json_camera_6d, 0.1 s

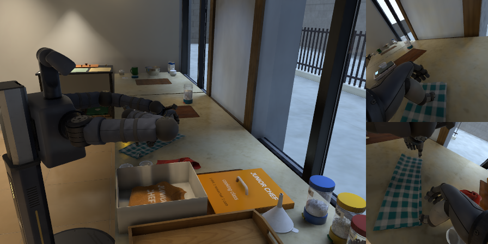R -211 109 1475, -25 78 58, 88 -7 48, 43, tips 14 18 125, 21 76 125, 4 76 125, -13 77 122, -28 78 110. L -44 19 1716, 33 82 47, -27 56 -79, 43, tips 15 -18 124, 21 -76 125, 4 -76 125, -13 -77 122, -28 -79 109. Base. Camera 707, 1 -94 -35
{"right": {"position": [-0.211, 0.109, 1.475], "rotation": [-0.415, -0.623, 0.663, 0.876, -0.075, 0.477], "gripper": 0.043, "thumb": [0.014, 0.018, 0.125], "index": [0.021, 0.076, 0.125], "middle": [0.004, 0.076, 0.125], "ring": [-0.013, 0.077, 0.122], "little": [-0.028, 0.078, 0.110]}, "left": {"position": [-0.044, 0.019, 1.716], "rotation": [0.906, -0.131, -0.403, -0.269, 0.558, -0.785], "gripper": 0.043, "thumb": [0.015, -0.018, 0.124], "index": [0.021, -0.076, 0.125], "middle": [0.004, -0.076, 0.125], "ring": [-0.013, -0.077, 0.122], "little": [-0.028, -0.079, 0.109]}, "base": [0.000, 0.000, 0.000]}

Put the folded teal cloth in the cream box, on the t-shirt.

{"right": {"position": [-0.192, 0.100, 1.483], "rotation": [-0.533, -0.587, 0.610, 0.810, -0.143, 0.569], "gripper": 0.045, "thumb": [0.015, 0.017, 0.125], "index": [0.021, 0.078, 0.125], "middle": [0.004, 0.077, 0.125], "ring": [-0.013, 0.078, 0.122], "little": [-0.028, 0.080, 0.109]}, "left": {"position": [-0.083, 0.014, 1.713], "rotation": [0.860, -0.054, -0.507, -0.414, 0.507, -0.756], "gripper": 0.045, "thumb": [0.015, -0.016, 0.124], "index": [0.021, -0.078, 0.125], "middle": [0.004, -0.078, 0.125], "ring": [-0.013, -0.078, 0.122], "little": [-0.028, -0.080, 0.109]}, "base": [0.000, 0.000, 0.000]}
